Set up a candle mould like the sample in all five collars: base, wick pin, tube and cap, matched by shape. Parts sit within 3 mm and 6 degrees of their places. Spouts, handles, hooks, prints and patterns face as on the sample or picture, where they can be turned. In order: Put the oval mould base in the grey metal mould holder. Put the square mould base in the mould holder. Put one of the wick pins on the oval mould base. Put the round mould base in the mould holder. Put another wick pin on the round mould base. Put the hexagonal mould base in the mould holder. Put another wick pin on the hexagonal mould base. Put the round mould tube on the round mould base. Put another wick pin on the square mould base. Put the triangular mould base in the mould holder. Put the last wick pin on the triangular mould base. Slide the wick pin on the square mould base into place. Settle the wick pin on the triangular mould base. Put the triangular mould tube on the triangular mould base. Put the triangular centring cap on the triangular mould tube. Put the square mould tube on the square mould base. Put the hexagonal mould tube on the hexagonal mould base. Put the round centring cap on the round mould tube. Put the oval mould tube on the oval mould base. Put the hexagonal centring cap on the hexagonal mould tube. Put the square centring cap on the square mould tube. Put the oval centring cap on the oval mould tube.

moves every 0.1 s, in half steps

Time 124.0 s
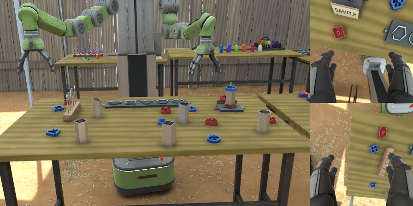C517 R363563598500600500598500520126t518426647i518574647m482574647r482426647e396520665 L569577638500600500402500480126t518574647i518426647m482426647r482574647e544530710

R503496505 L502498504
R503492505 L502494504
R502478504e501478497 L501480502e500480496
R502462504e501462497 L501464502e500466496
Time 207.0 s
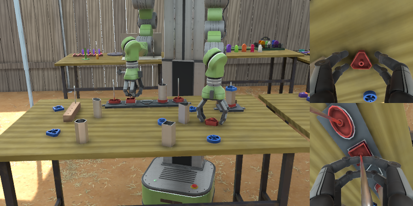C517 R476603610503600496546502589000t519492630i518507631m482507630r482494631e489547688 L562609544500600500593500463060t518538647i518462647m482462647r482539647e576549620

Rt500499500i500501500m500501500r500499500 Lt500495500i500505500m500505500r500495500
Rt500498500i500502500m500502500r500498500 Lt500495500i500505500m500505500r500495500
R499496503t500493500i500507500m500507500r500492500 Lt500495500i500505500m500505500r500495500
R499492503t500491500i500509500m500509500r500490500 Lt500495500i500505500m500505500r500495500
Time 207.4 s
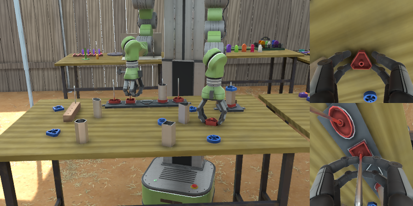C517 R476602610503600496546502589004t519489630i518509630m482509631r482492631e489547688 L562609544500600500593500463049t518532647i518467647m482467647r482534647e576549620

R499482503t500494500 Lt500494500i500505500m500505500r500494500
R501470502 Lt500494500i500506500m500500499r500500499
R501456502 Lt500494500i500506500
R500446500 Lt500494500i500506500
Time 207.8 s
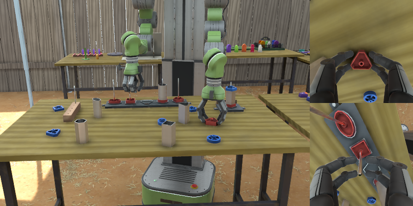C517 R476595610502600496546503589017t519483630i518516631m482517631r482483631e489545688 L562609544500600500593500463034t518524647i518474647m482467646r482534646e576549620

R500438500503500501500 Lt500494500i500506500
R498434501504500503500 Lt500494500i500506500
R495438498504500503500 Lt500494500i500506500m500500501
R489444497504498503500e496472475 Lt500494500i500506500
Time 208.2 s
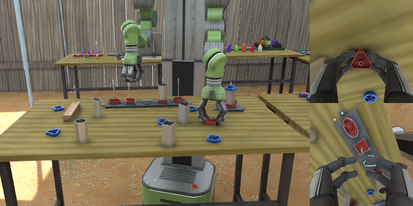C517 R475583610501600498546501589017t519483630i518517631m482517631r482483631e488539685 L562609544500600500593500463022t518518647i518480647m482466647r482533646e576549620

R476452490504494503500e493480465 Lt500500499i500503500
R463458482504490503500e489488458 Lt500491496i500513495m500513497r500488498
R449466477503488501500e487490455 Lt500483492i500525488m500526492r500475493
R439472476500486500500e481488453 Lt500476489i500532483m500533488r500467489
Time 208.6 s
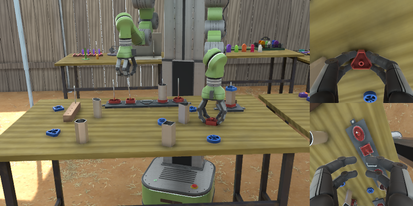C517 R467574606500600500539500592017t519483630i518517631m482517631r482483631e486536678 L562609544500600500593500463018t519517646i518483646m482469646r482530646e576549620

R434482474500486500500 Lt500483493i500523490m500523494r500477494
R430490476500486500500 L501496502i500521491m500521494r500479494
R430496479498484501500 L501488502e499504498
R430498483499484503500 L500478504
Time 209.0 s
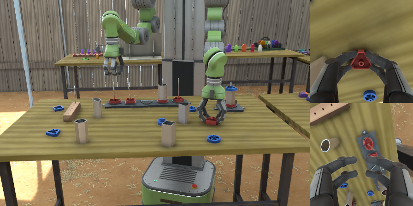C517 R453573601501600500529500596017t519483630i518517631m482517631r482483631e481533670 L562608544500600500593500463017t519516646i518483646m482469646r482530646e576549620

R429500486499484503500 L495464516500502500500
R427500487498484501500 L488452532500506500500
R426502490498484501500 L472452554500510500500i500523490m500523494r500477494
R425502493498484501500 L458456570500514500500t499481492i500526488m500526492r500474492
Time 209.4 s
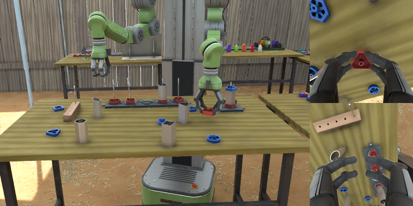C517 R437573598501600500518500598017t519483630i518517631m482517631r482483631e475531663 L559599552500600499591500459017t519516646i518483646m482469646r482530646e576549625

R426500497498484501500e466484475 L444468581502518499500t499479490i500529486m500530490r500471490e496496530
R427502499498484501500 L433480582502520499500t499478489i500530484m500531489r500469489e491504550
R428504501499484503500 L423490576501520502500
R430508501499486503500 L415496571501520502500r500470489
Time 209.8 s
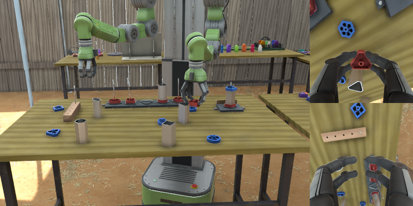C517 R422574597501600500506500600017t519483630i518517631m482517631r482483631e467528658 L544595567500600499585499447017t519516646i518483646m482469646r482529646e574549637

R437510505499488503500 L410496565503522501500
R447514506498488501500 L405496560503522501500
R458516507500490500500 L406496558503520501500
R471516505500494500500 L406496558501520502500
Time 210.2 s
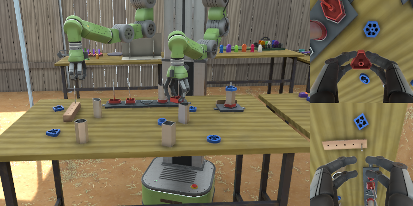C517 R411578598501600500499500600017t519483630i518517631m482517631r482483631e461528656 L525594580500600499576499435017t519516646i518483646m482469646r482529646e571548640

R481516503499496503500 L407496559501520502500
R492512502 L408496561501520502500
R499504503 L412494564501520502500
R501500502 L419496569501522502500
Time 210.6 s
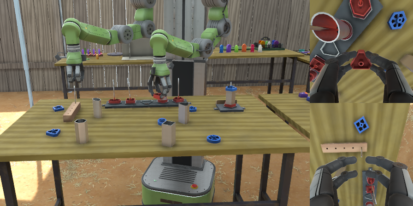C517 R409580598500600500497500600017t519483630i518517631m482517631r482483631e460529656 L508594591500600499567499426017t519516646i518483646m482469646r482529646e565547642

R501500502500500500500 L427502576501520502500e474502512
L436508580501520502500t500481491i500527487m500528491r500473490e479508516
R504498503 L451516577501518502500t500479490i500530485m500531490r500470489
L465522565501514502500
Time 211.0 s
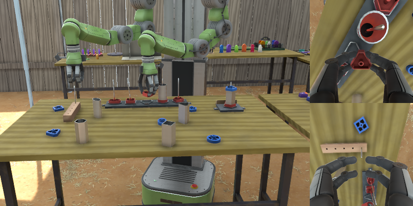C517 R409580598500600500497500600017t519483630i518517631m482517631r482483631e460529656 L494596608500600499555499416017t519516646i518483646m482470646r482529646e560548645

L481526544501508502500t499485493i501522490m501522494r501478493
L492522527501504502500t499485494i501521491m501521495r501479494
L498514513m501521494r501479494
L501506506500502500500i501522491m501522494r501479494
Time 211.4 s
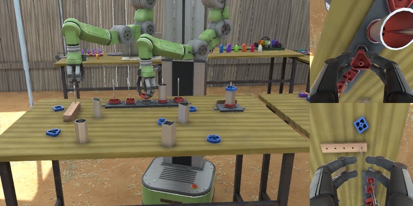C517 R409580598500600500497500600017t519483630i518517631m482517631r482483631e460529656 L492600613500600500552500415017t519516646i518482646m482469646r482530646e560549647

Li501522491m501522494r501479494
hold
L503498501
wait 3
L504498500
R504496500
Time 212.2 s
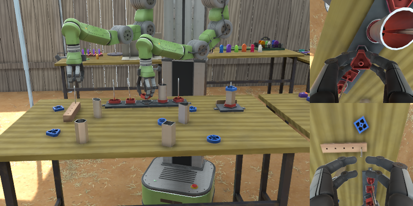C517 R409580598500600500497500600017t519483630i518517631m482517631r482483631e460529656 L492600613500600500552500415017t519516646i518482646m482469646r482529646e560549647

hold
hold
hold
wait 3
R504504503499500498500 L505508502
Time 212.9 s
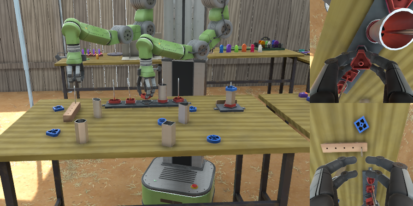C517 R409580598500600500497500600017t519483630i518517631m482517631r482483631e460529655 L492600613500600500552500415017t519516646i518482646m482469646r482529646e560549647

R505510504498500496500 L505518502500502500500
R505522504 L505520502501504502500
R502532504499500498500 L504516503
R501542502 L503514501
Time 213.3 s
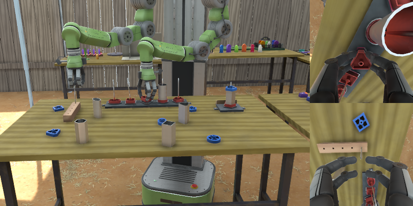C517 R409586599502600499497501600017t519483630i518517631m482517631r482483631e460531656 L492604613499600500550501414017t519516646i518482646m482469646r482529646e561551647

R501548502 L503512501
R503550501 L503510501t499486494i501522491m501522494r501479493
R503552501 L503508501
R503550501
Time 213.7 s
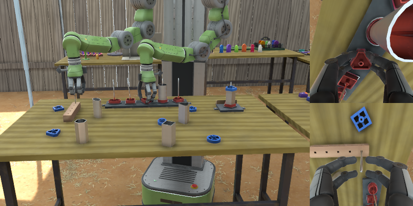C517 R409596598503600499497501600017t519483630i518517631m482517631r482483631e460536656 L492606613499600500550501414017t519516646i518482646m482469646r482530646e562552647

R504546503
R503540501 Li501522491m501522494r501479493
R503534501e499504498 Li501522491m501522494r501479493
R503522501e499500498 Li501522491m501522494r501479493
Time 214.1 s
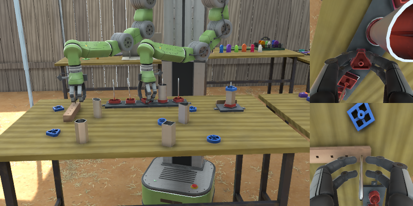C517 R409604598503600499497501600017t519483630i518517631m482517631r482483631e460539656 L492606613499600500550501414017t518516646i518482646m482469646r482529645e562552647

R501514502 Li501522491m501522494r501479494
Li501522491m501522494r501479494
Lt499483493i501525489m501525492r501476492
Lt499484494i501523490m501524493r501477493
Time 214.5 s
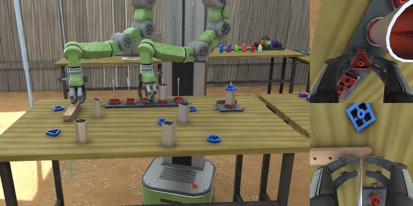C517 R409606598502600499497501600017t519483630i518517631m482517631r482483631e460539656 L493606613499600500550501414017t518516646i518482646m482469646r482529645e562551647

Lt499482492i501526488m501527492r501474491
Lt500480491i501529486m501530490r501471489
Lt500479490i501531485m501532489r501469488
Li501531485m501532489r501470489
Li501531485m501532489r501470489
Rt500503500i500497500m500497500r500503499 Lt499484494i501524490m501524493r501477493
